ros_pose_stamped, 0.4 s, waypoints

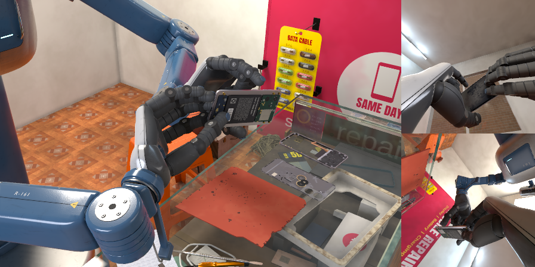R 846 47 228, 33 91 26, -94 34 0, 1, tips 21 54 177, 30 76 177, 6 76 178, -18 75 173, -39 75 155. L 867 124 228, 96 -27 -8, -15 -21 -97, 60, tips 21 -9 177, 21 -121 178, 9 -61 99, -13 -57 86, -30 -56 78. Camera 1224 -500 603, -51 68 -53, 80 60 1
right_pose: {position: {x: 0.8461, y: 0.0472, z: 0.2283}, orientation: {x: -0.351, y: 0.499, z: 0.453, w: 0.650}}
right_gripper: {position: 0.0007}
right_thumb: {thumb_x: 0.0214, thumb_y: 0.0539, thumb_z: 0.1769}
right_index: {index_x: 0.0299, index_y: 0.0759, index_z: 0.1771}
right_middle: {middle_x: 0.0058, middle_y: 0.0760, middle_z: 0.1782}
right_ring: {ring_x: -0.0181, ring_y: 0.0746, ring_z: 0.1726}
right_little: {little_x: -0.0388, little_y: 0.0746, little_z: 0.1554}
left_pose: {position: {x: 0.8671, y: 0.1243, z: 0.2278}, orientation: {x: -0.511, y: 0.530, z: -0.586, w: 0.338}}
left_gripper: {position: 0.0605}
left_thumb: {thumb_x: 0.0214, thumb_y: -0.0095, thumb_z: 0.1768}
left_index: {index_x: 0.0210, index_y: -0.1214, index_z: 0.1781}
left_middle: {middle_x: 0.0091, middle_y: -0.0612, middle_z: 0.0991}
left_ring: {ring_x: -0.0135, ring_y: -0.0568, ring_z: 0.0861}
left_little: {little_x: -0.0303, little_y: -0.0560, little_z: 0.0782}

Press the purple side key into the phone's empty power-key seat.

right_pose: {position: {x: 0.8461, y: 0.0470, z: 0.2290}, orientation: {x: -0.350, y: 0.498, z: 0.454, w: 0.651}}
right_gripper: {position: 0.0003}
right_thumb: {thumb_x: 0.0214, thumb_y: 0.0811, thumb_z: 0.1667}
right_index: {index_x: 0.0286, index_y: 0.0601, index_z: 0.1703}
right_middle: {middle_x: 0.0061, middle_y: 0.0703, middle_z: 0.1755}
right_ring: {ring_x: -0.0174, ring_y: 0.0717, ring_z: 0.1717}
right_little: {little_x: -0.0388, little_y: 0.0753, little_z: 0.1554}
left_pose: {position: {x: 0.8670, y: 0.1242, z: 0.2279}, orientation: {x: -0.512, y: 0.529, z: -0.586, w: 0.338}}
left_gripper: {position: 0.0606}
left_thumb: {thumb_x: 0.0214, thumb_y: -0.0097, thumb_z: 0.1768}
left_index: {index_x: 0.0208, index_y: -0.1228, index_z: 0.1781}
left_middle: {middle_x: 0.0091, middle_y: -0.0617, middle_z: 0.1050}
left_ring: {ring_x: -0.0144, ring_y: -0.0568, ring_z: 0.0905}
left_little: {little_x: -0.0307, little_y: -0.0564, little_z: 0.0812}
